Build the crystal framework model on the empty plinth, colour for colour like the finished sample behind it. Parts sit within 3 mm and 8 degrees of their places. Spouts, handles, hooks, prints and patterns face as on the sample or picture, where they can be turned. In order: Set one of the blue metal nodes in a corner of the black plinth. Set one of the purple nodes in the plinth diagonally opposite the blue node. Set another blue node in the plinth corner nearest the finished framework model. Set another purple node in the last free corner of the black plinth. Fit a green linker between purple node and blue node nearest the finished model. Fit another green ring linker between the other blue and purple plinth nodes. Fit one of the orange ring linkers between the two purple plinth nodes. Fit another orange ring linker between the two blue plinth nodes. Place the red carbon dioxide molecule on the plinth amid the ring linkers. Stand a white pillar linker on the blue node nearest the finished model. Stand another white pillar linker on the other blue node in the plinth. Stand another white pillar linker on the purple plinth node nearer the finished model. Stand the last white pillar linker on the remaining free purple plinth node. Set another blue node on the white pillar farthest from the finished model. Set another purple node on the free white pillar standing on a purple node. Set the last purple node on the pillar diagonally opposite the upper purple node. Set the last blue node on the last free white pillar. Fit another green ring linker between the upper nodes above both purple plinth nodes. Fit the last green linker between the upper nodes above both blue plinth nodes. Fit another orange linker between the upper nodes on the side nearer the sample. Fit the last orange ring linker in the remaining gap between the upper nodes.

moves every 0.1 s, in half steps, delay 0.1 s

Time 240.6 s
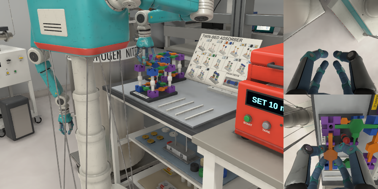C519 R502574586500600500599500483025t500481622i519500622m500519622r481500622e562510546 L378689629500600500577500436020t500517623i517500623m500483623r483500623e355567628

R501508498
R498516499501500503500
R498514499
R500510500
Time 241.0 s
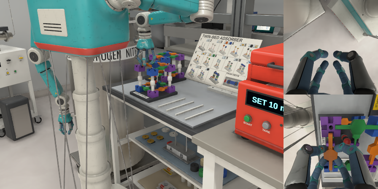C519 R502577586499600501599501483025t500481622i519500622m500519622r481500622e562511546 L378689629500600500577500436020t500517623i517500623m500483623r483500623e355567628

R500508500
R498508499
hold
hold
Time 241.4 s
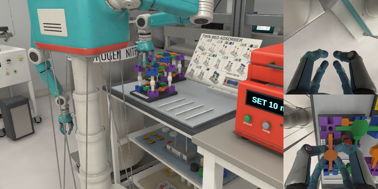C519 R502579586499600501599501483024t500481622i519500622m500519622r481500622e561513545 L378689629500600500577500436020t500517623i517500623m500483623r483500623e355567628

Rm500476487
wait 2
R499502497
R499508497
R498510499
R500510500
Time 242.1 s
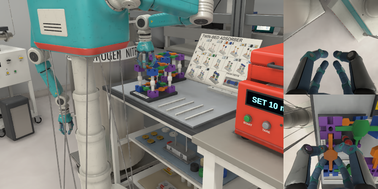C519 R502580586499600501599501483025t500481622i519500622m500519622r481500622e561513545 L378689629500600500577500436020t500517623i517500623m500483623r483500623e355567628

hold
hold
hold
Rt500509496i487500494m500487494r513500494
R501498498t500501500i499500500m500499500r501500500e501494503
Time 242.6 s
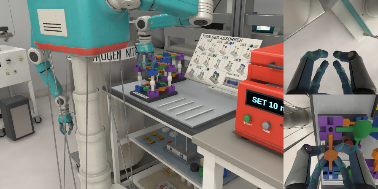C519 R502581586499600501599501483025t500481622i519500622m500519622r481500622e561514545 L378689629500600500577500436020t500517623i517500623m500483623r483500623e355567628

Rt500499500i501500500m500501500r499500500
R501494498t500498500i502500500m500502500r498500500
R501480498t500497500i503500500m500503500r497500500
R503464499500502500500t500492500i509500500m500508500r492500500
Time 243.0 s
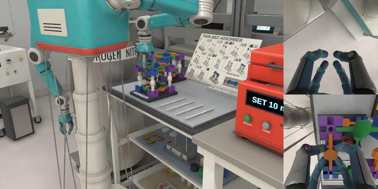C519 R502580586499600501599501483029t500479623i521500623m500521622r478500622e561513545 L378689629500600500577500436020t500517623i517500623m500483623r483500623e355567628

R507462505500516500500t500483500i518500500m500517500r483500500
R513472511500530500500t500477501i524500501m500524501r476500501
R517482511500534500500t500475500i526500500m500526500r474500500
R519490512500536500500m500519500r481500500
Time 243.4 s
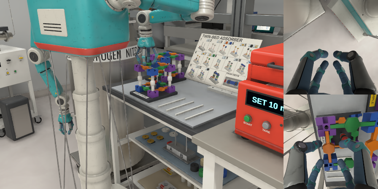C519 R504574587499600501596501472060t500462623i537500623m500536623r464500623e562510545 L378689629500600500577500436020t500517623i517500623m500483623r483500623e355567628

R517494511498538499500
R515496512500538500500t500496500
R515496510501536498500i502500500
R517494511501536498500
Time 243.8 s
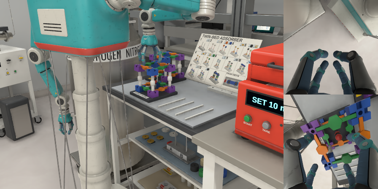C519 R507573590499600501584501446095t500445623i554500623m500554623r446500623e563510543 L378689629500600500577500436020t500517623i517500623m500483623r483500623e355567628

R517494511500536500500
R517498513500536500500
R515508512500530500500
R512516509500524500500
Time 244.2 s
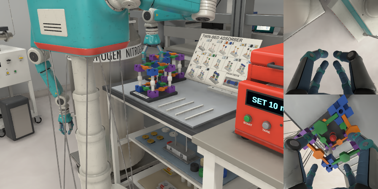C519 R511572593500600501567501426097t500444623i555500623m500555623r445500623e563510542 L378689629500600500577500436020t500517623i517500623m500483623r483500623e355567628

R506512502
R500502500500504500500
hold
R500498500
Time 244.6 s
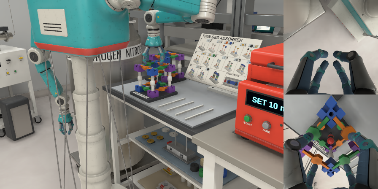C519 R513575594500600501558501419097t500444623i555500623m500555623r445500623e563512542 L378689629500600500577500436020t500517623i517500623m500483623r483500623e355567628

hold
R501504498
R499510497
R499510497
